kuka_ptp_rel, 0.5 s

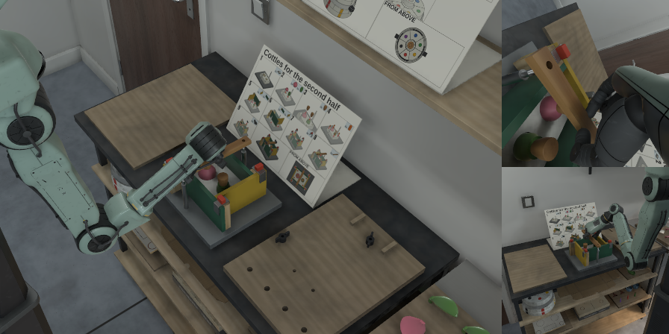R joints 22 5 119 42 -99 -95, 549 -42 155, 49 -10 -87, 19 98 0, 10, tips 23 35 128, 24 75 131, 8 54 75, -13 52 67. Torso joints 764. Camera -315 -942 1434, 51 46 -73, 67 -75 0

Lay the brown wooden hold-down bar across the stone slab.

PTP_REL {A1 -0.03, A2 -0.70, A3 -1.22, A4 -0.20, A5 1.42, A6 -1.29}
GRIP(0.0)
